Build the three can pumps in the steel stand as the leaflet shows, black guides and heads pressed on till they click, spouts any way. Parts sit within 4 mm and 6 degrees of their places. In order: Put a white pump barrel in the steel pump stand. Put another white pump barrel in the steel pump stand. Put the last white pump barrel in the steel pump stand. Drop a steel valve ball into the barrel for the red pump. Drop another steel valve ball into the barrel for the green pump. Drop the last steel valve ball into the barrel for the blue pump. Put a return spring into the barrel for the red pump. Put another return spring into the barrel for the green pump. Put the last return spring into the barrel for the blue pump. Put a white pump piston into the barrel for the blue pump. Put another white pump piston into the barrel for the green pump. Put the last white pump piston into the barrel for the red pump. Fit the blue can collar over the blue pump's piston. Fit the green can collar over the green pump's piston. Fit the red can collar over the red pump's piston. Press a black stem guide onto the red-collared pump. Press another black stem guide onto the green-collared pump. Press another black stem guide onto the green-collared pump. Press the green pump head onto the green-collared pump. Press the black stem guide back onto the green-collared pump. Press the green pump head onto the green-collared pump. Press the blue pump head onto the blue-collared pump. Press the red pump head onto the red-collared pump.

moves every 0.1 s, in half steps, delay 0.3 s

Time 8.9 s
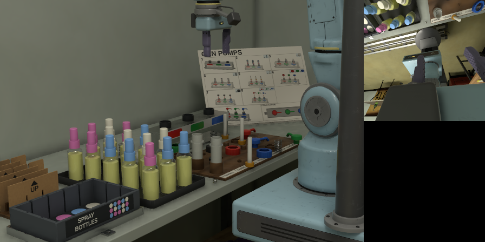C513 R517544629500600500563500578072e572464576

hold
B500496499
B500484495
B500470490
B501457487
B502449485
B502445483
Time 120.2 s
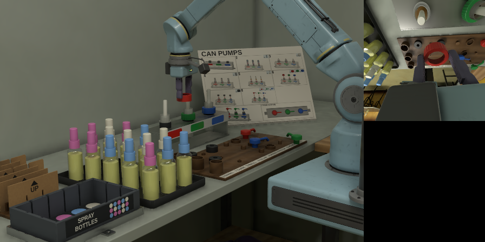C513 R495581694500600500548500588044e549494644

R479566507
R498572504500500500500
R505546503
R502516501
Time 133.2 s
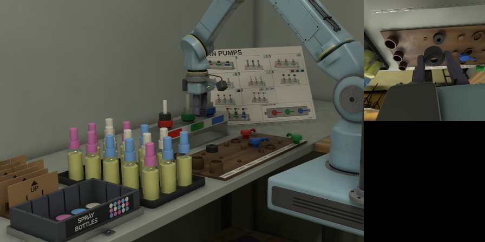C513 R511592695500600500549500587036e555492648

R475474574
R481494557
R487512540
R493514519
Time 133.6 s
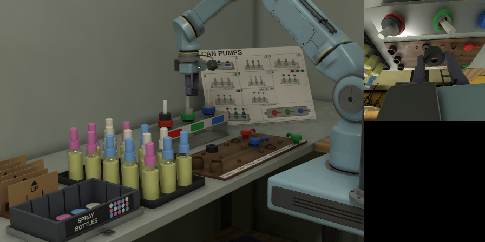C513 R505582714500600500549500587036e553500657

hold
hold
hold
R502502501
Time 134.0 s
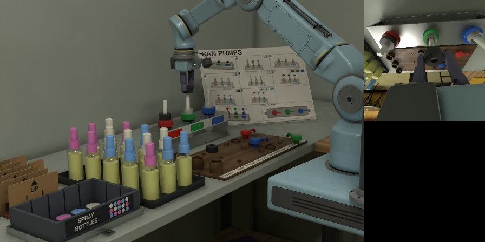C513 R503583721500600500549500587036e552506661

R503506499499498497500
R503516499
R501526498500500500500
R500534500
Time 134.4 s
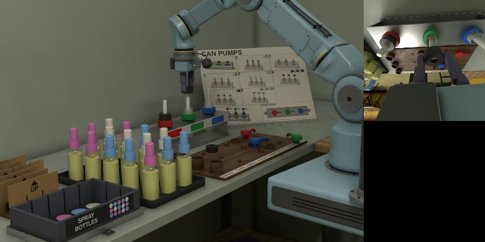C513 R503584721501600500548500588036e551506661

R500538500
R500542500
R500544500
R500540500
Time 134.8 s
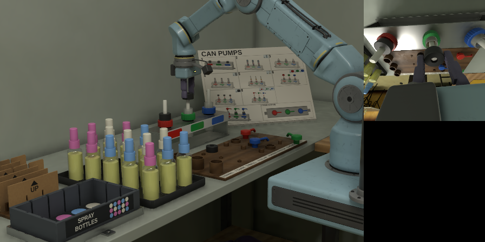C513 R503591721501600500548500588036e550508662

R500534500
R500524500
R500522500
R500528500
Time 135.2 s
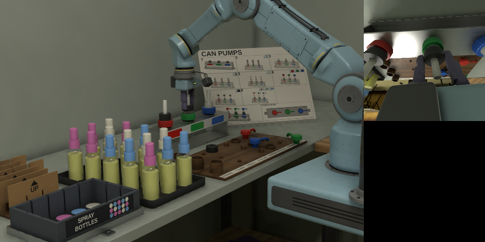C513 R503599721501600500548500588036e549512664

R500536500
R500536500
hold
R500526500
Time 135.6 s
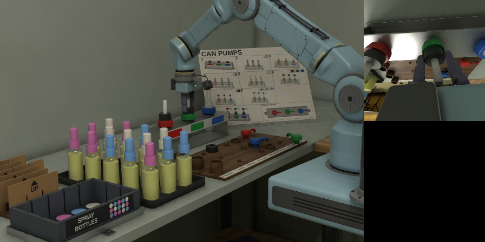C513 R503601721501600501548499588037e549512664

hold
R501524498
R501512498
R501500498496500498510
R501496498496500498508
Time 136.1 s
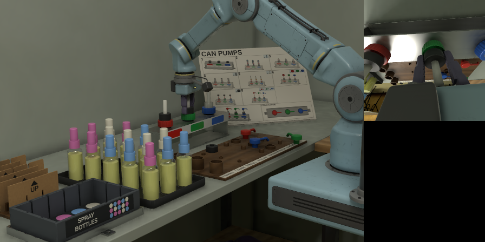C513 R503601721501600501548499588036e549512664

hold
hold
hold
hold
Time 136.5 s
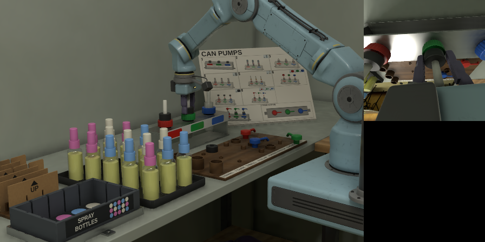C513 R503601721501600500548500588044e549512664

R520494483
R543494463501500503500
R554508440
R554532426
R546550420
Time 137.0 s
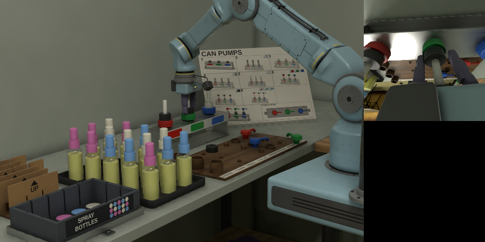C513 R506600718501600499548500588044e552507662

R541556422
R530558434
R518552453
R511532474500500500500
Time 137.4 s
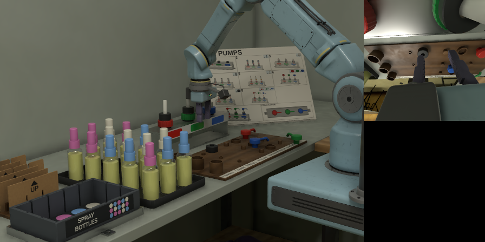C513 R517608701500600500548500588044e554499656

hold
R500500500
hold
hold
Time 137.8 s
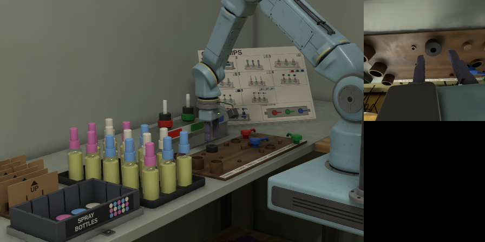C513 R520617693500600500548500588044e553500656

hold
R501520498
R501536498
R500538500500502500500
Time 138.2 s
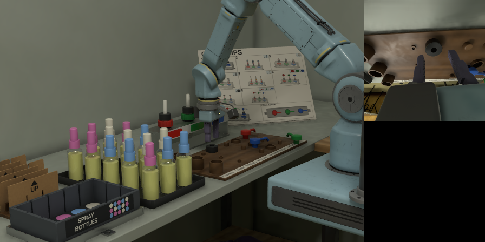C513 R520617693500600500548500588044e553500656

R501528503502502501488
R501516503
R502506501
hold
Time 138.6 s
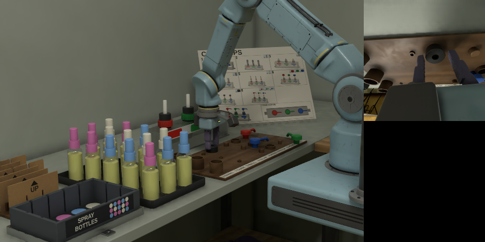C513 R520624693500600500549500587042e550504659

R502502501
R502502501500500500495
hold
R501498503
R501476516
R498450530500500500490e515478492
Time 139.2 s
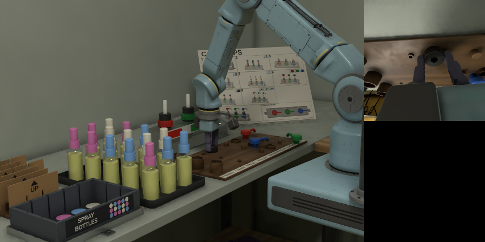C513 R521624693499600501549500587036e550505659

R499430547e523474494
R500420560e529478501
R501418570
R500420573
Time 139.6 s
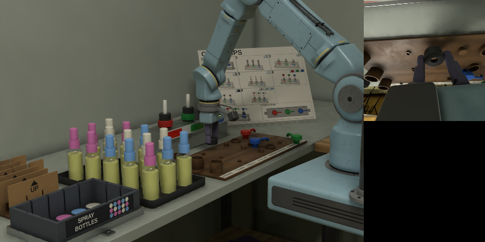C513 R521615699500600501549500587036e554501658

R499424575
R498426577
R499430580
R497438583
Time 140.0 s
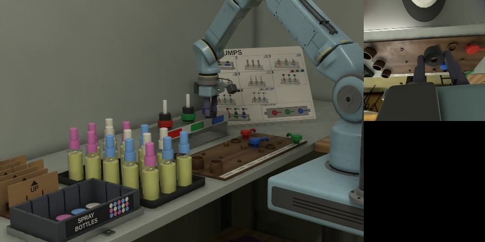C513 R521597715500600501549500587036e559499660

R497450583
R498464577
R498490559
R499512544
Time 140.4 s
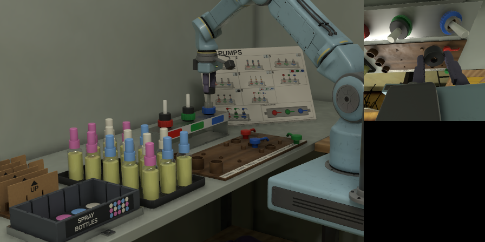C513 R521583733500600501549500587036e561505667

R498514521
hold
R500498500
hold
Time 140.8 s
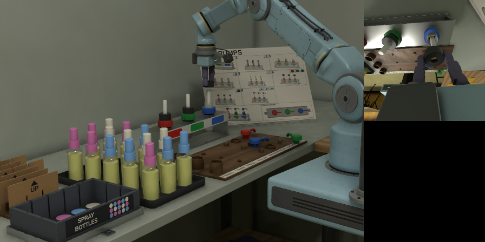C513 R521583743500600500549500587036e560513674

R500502500
R502502501
R502506501
R502516501
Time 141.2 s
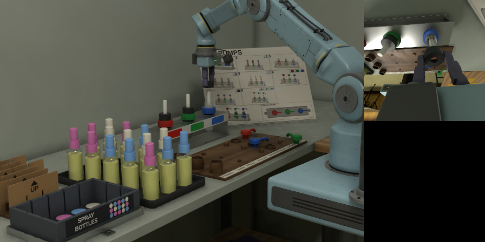C513 R521583743500600501549500587036e560513674

R500526500
R500534500
R500538500
R500542500
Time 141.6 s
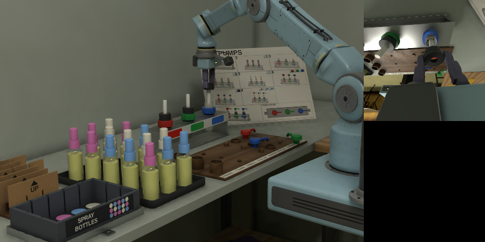C513 R521586743500600501549500587036e560514674

R500546500
R498540499
R498532499
R500526500
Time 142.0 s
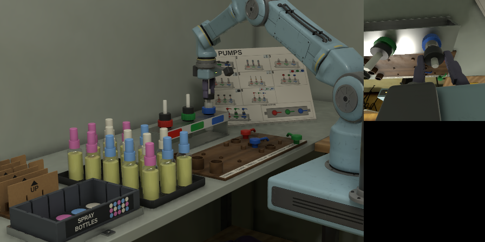C513 R521597743500600501549500587036e559517676

R500522500
R500530500
R500536500
R500536500
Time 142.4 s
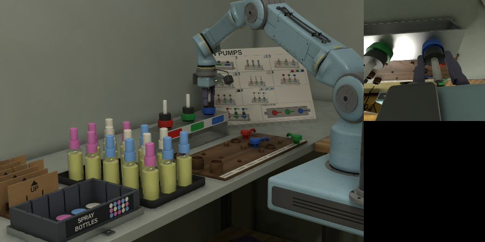C513 R521599743499600501549499587036e559519677

hold
hold
hold
R500512500
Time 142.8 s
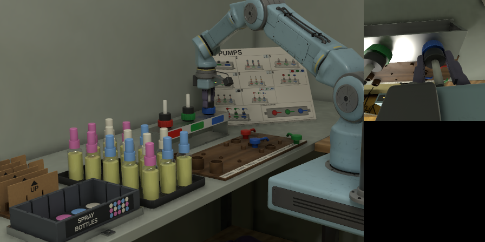C513 R521601743499600502549498587036e559520677

R500500500496498500510
R500496500497498501508
hold
hold
hold
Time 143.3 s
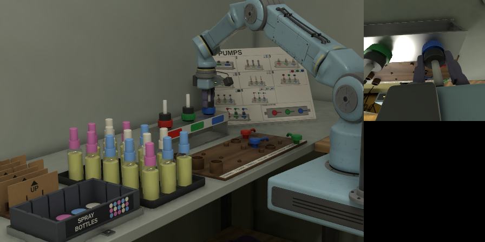C513 R521601743499600501548500588042e559520677

hold
R525494481500502500500
R553492464500504500500
R578494456500506500500
R590508457498506499497
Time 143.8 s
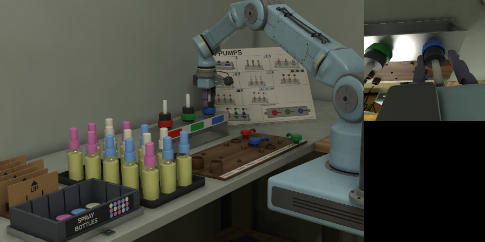C513 R523600742499600500549500587044e560517676

R598514459498508499497
R600516460500508500500
R600520460500508500500
R599520462501508498500
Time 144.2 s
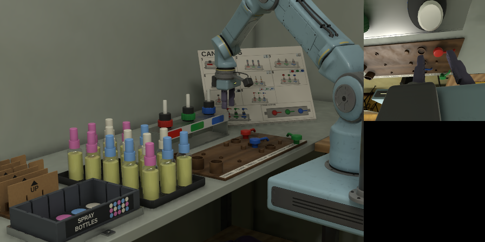C513 R541601732499600500553500585041e570503671

R599522462501508498500
R599524462498508499500
R598526464498506499500
R594528464500506500500
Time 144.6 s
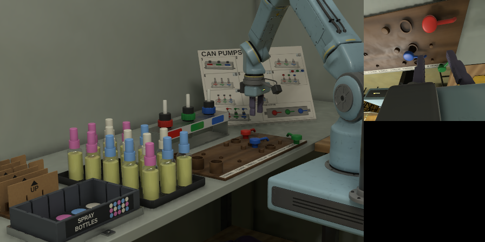C513 R563606722499600501558500581041e581495668

R583530467500506500500
R566530474
R538522485498502499500
hold
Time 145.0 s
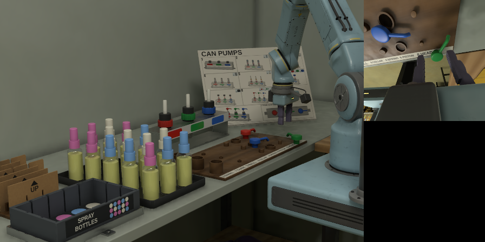C513 R583612714499600500562500578041e591493669

hold
hold
R499518497
R497536496501500498500
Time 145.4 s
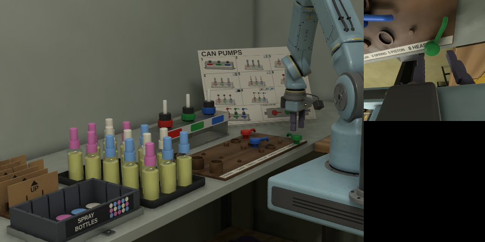C513 R588614712499600500563501578041e594493670

R498538499
R502528501
R502516501
hold
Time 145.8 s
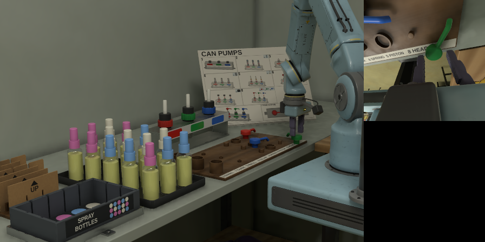C513 R588620712500600500563500578041e593497673

R500500500
R502500501502500501489
hold
hold
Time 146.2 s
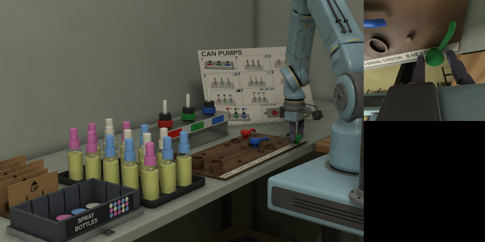C513 R588622712500600500563500578041e593498675

hold
R500500500500500500496
R500500500500500500496
hold
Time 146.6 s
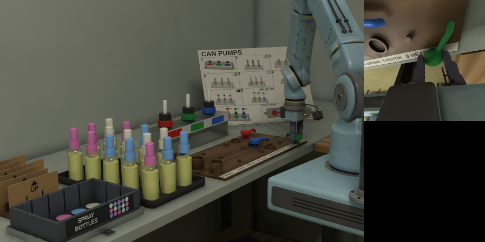C513 R588622712500600501563500578033e593498675

hold
R487480503
R471460504500500500490
R454448504
R437446505
R423442507
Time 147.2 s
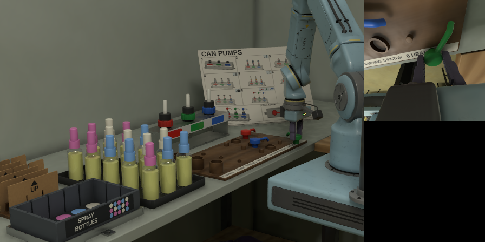C513 R585618712500600501563499578032e591496672

R414442507
R410442507
R407444508
R409448509
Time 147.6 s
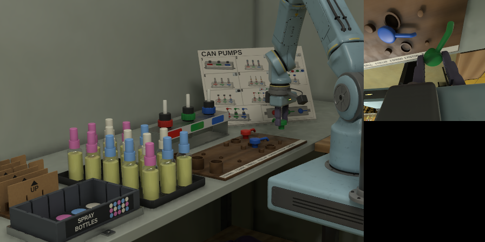C513 R572607714500600501563499578032e583491664

R404448509
R405450507
R403454506499500502500
R404458509
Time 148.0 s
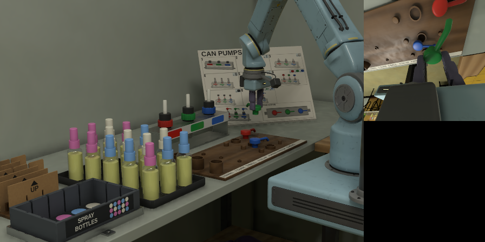C513 R552595716500600501563499578032e574489659

R402458510
R403460508
R407466508
R412472508
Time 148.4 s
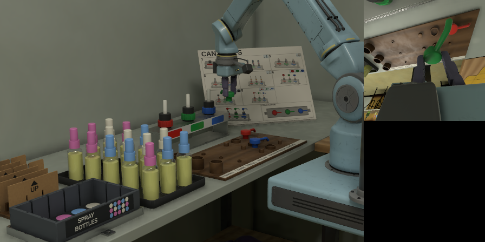C513 R530584719500600501563500578032e565493657

R423482507
R440492504
R458502504
R479504503
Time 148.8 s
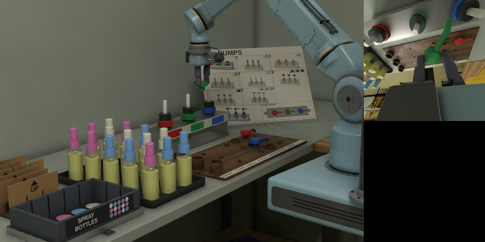C513 R510577721500600501563500578032e555500659

hold
hold
hold
hold
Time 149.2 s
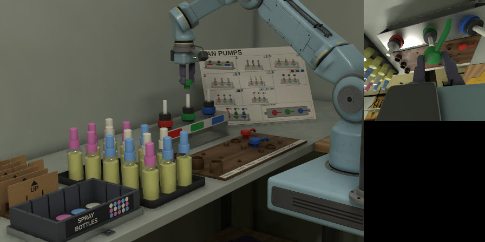C513 R503577721500600501563500578032e552504660

R504494497496500494500
R507490495494500490500
R504494495495500493500
hold
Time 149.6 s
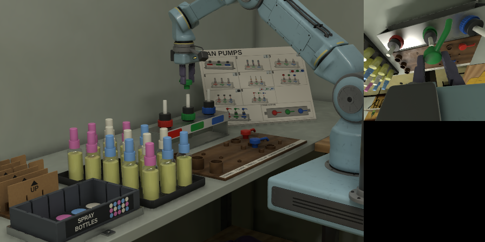C513 R503577721501600500563499578032e552505660

hold
hold
R500504500
R500510500
R500512500
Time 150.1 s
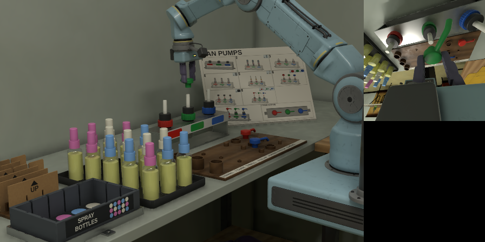C513 R504576721505600497563499578032e551506660

R502512501
R502512501
R500512500
R500510500
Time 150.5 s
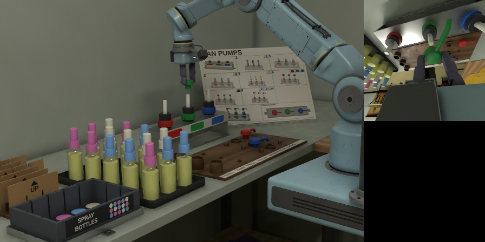C513 R504578721504600497563500578032e551506660

R500510500
R500512500
R500512500
hold
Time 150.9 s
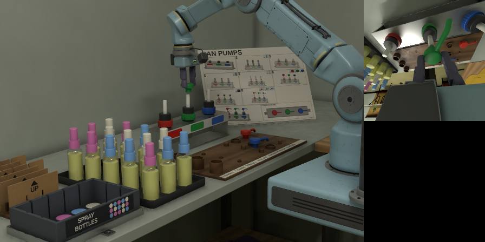C513 R504580721504600497563499578032e550507661

R500500500
hold
hold
hold
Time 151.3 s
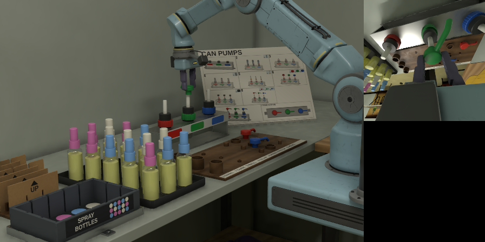C513 R504582721504600497563499578032e550507661

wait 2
R500486500
R500474500
R500472500
R500480500
R500488500
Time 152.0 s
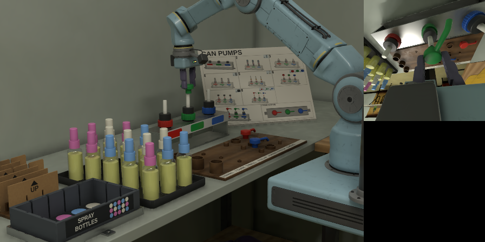C513 R504579721504600497563499578032e551506661

hold
hold
hold
R500504500
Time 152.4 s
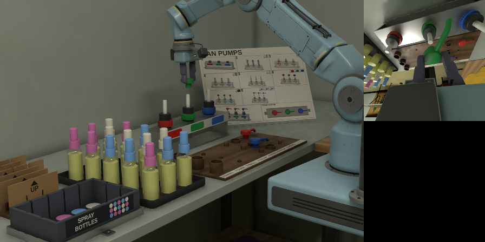C513 R504576721504600497563499578032e551505660

R500508500499500502500
R500510500
R500510500
R498512499
R498512499
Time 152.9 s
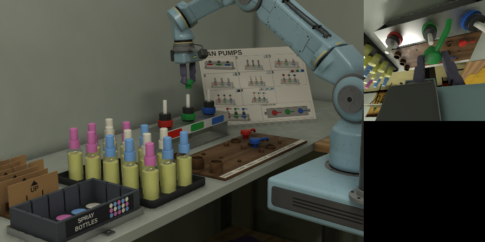C513 R504577721504600497563500578032e551506661

R500512500
R500512500
R500512500
R500510500
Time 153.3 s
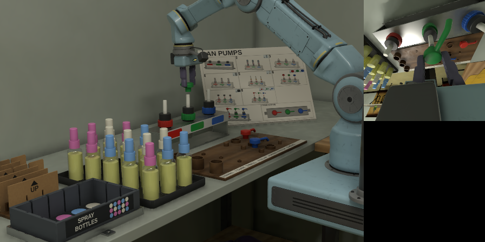C513 R504580721504600497563500578032e551506661

R500506500
hold
hold
R500512500
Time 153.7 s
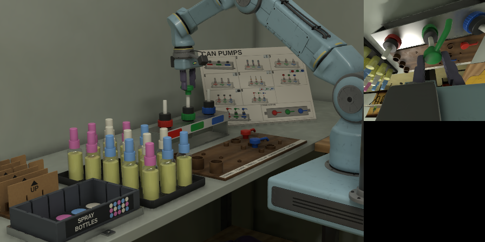C513 R504582721504600497563500578032e551507661

R500522500
R500530500500500500500
R500538500
R499546502
R499552502
R498548499
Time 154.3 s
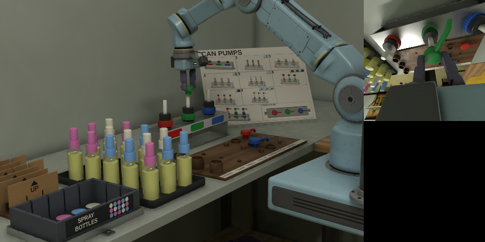C513 R504582721503600499563498577032e550506660

hold
hold
hold
hold
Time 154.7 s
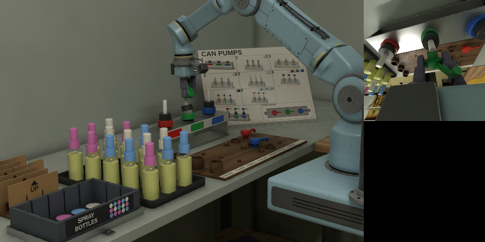C513 R504588721503600498563499577032e550508662

R498518499
R498524499
R498530499
R498536499
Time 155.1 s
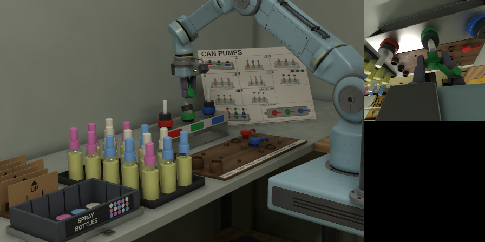C513 R504588721503600498563499577032e550508662

R499536497
hold
hold
R498512499
